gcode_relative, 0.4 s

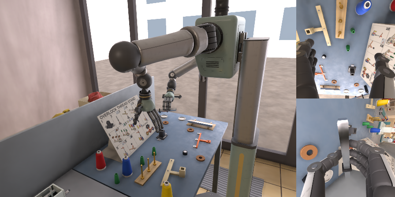R 443 -181 135, -18 77 -62, -14 60 79, 10, tips 0 -14 144, 23 13 146, 0 13 146, -23 13 146. L 322 295 247, -1 0 -100, 100 1 -1, 126, tips 0 76 145, 23 -74 147, 0 -74 147, -23 -74 147. Base. Camera -169 1039 701, 51 -80 -33, -85 -52 -5

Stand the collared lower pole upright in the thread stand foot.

T1 G91 G1 X-0.4 Y24.6 Z6.9 A0.5 B12.6 C-10.0 S0.0
